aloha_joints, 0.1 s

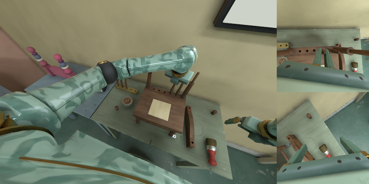R joints 17 61 -17 122 81 -109 -88, 427 -386 193, 32 -12 -94, -37 -93 -1, 110. L joints 77 7 -71 87 84 -112 -87, 544 -37 281, 41 -11 -90, -26 -97 0, 11. Torso joints 339. Base. Head 21 52. Camera 133 27 649, 58 22 -79, 36 -93 0
[1.351, 0.114, -1.236, 1.526, 1.470, -1.952, -1.519, 0.10, 0.293, 1.068, -0.296, 2.137, 1.418, -1.900, -1.534, 1.00, 0.339, 0.000, 0.000, 0.000, 0.366, 0.904]

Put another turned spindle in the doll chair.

[1.326, 0.110, -1.242, 1.499, 1.443, -1.918, -1.550, 0.00, 0.303, 1.063, -0.300, 2.129, 1.422, -1.905, -1.537, 1.00, 0.338, 0.000, 0.000, 0.000, 0.366, 0.904]
